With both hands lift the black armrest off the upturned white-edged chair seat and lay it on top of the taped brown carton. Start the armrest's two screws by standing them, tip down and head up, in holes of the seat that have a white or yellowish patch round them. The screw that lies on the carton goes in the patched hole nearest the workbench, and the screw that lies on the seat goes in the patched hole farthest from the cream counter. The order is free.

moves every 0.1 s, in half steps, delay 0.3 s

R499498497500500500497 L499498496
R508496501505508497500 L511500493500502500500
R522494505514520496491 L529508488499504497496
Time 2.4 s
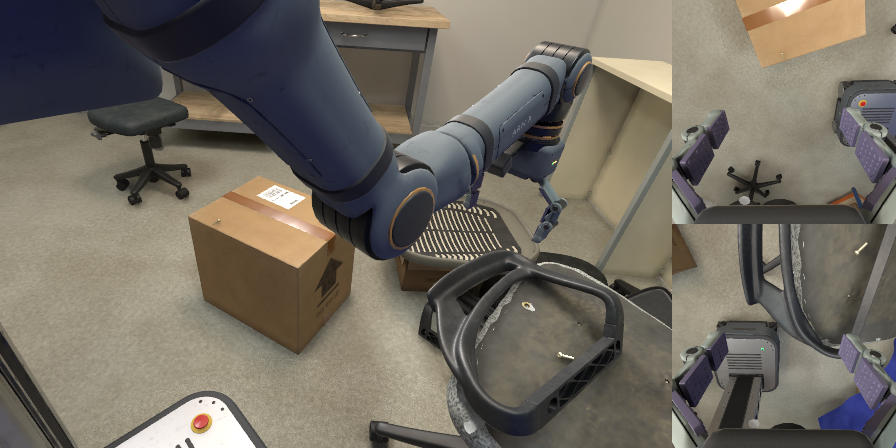C535 R568587379500600500567500425106e508547327 L419551525500600500566500425106e397513449

R543492510526538491500 L562516478497508497500
R568488516538558487491 L593528467496512494495
R588484520550576482500 L621534457494516494500
R603478525559590479489 L639538446492518491496
R611476527566596477500 L648536438492520491500
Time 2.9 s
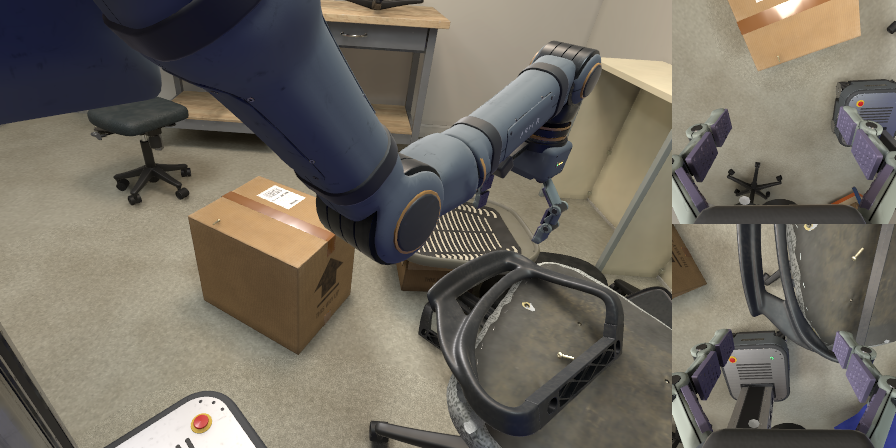C535 R572586381503600508557504418096e510547325 L425553524501600499564498424101e399514449

R615474527569600476490 L650534431490520491496
R615472527569600476500 L650528424491522489500
R616472525569600476491 L650524420493522489496
R610472523565596475500 L649520416493522489500
R603474520560590475497 L645516410493520489497
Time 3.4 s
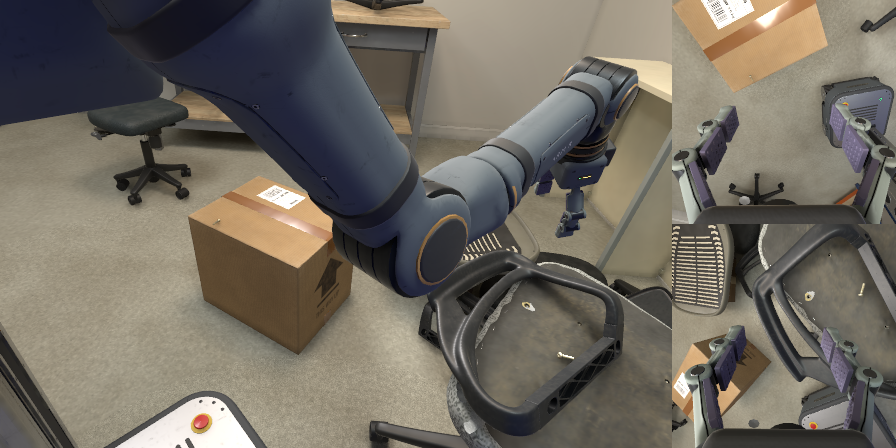C535 R595582387535586537497540409074e513548316 L455561512506599492553490416090e416520444

R585476517551574479500 L642512405493520489500
R563480514539556483500 L639508400493522489496
R537486508527536488500 L635502394493522489500
R518490504515520492500 L632498389493522489496
R506496500 L628492384493522489500
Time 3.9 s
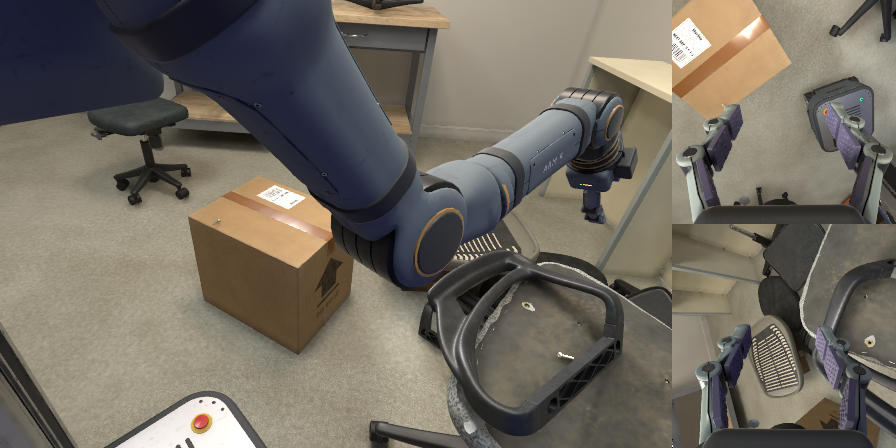C535 R614578391565566536461571441066e513547318 L482565496511599487540484410083e428523439

L625488380493522489497
L619484377493522489500
L616482374493520489496
L611478370493520489500
L605474368493522489497
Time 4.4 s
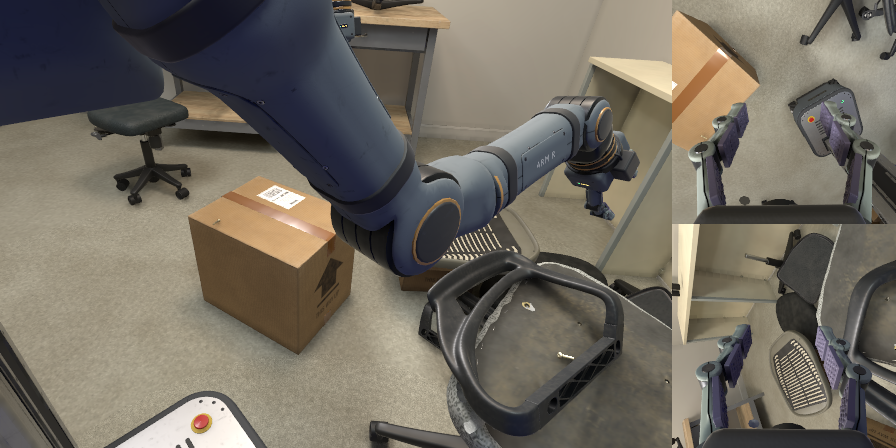C535 R618577391572560534458577452066e512546321 L511564472515597480523477406073e445524427

L595470369495522490500
L584468376495520490500
L565472395497516491500
L547478420496512492500
L527484448
